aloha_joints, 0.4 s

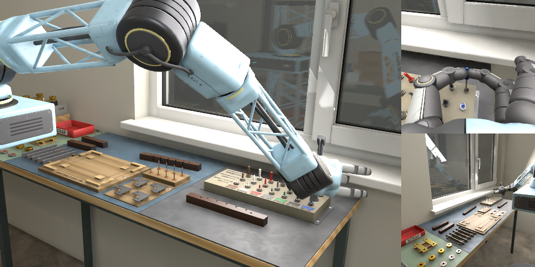R joints 87 76 38 81 62 39 -50, 655 -639 84, 94 13 -33, 14 -99 -1, 0, tips 0 -14 158, 30 106 170, 0 8 160, -30 107 170. Torso joints 513. Camera -449 -945 509, 80 53 -27, 55 -83 2
[1.524, 1.330, 0.668, 1.410, 1.085, 0.676, -0.881, 0.00, 0.000, -0.014, 0.158, 0.030, 0.106, 0.170, 0.000, 0.008, 0.160, -0.030, 0.107, 0.170, 0.513]

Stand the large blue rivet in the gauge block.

[1.517, 1.345, 0.666, 1.395, 1.082, 0.677, -0.882, 0.00, 0.000, -0.011, 0.156, 0.030, 0.106, 0.170, 0.000, 0.004, 0.158, -0.030, 0.106, 0.171, 0.513]
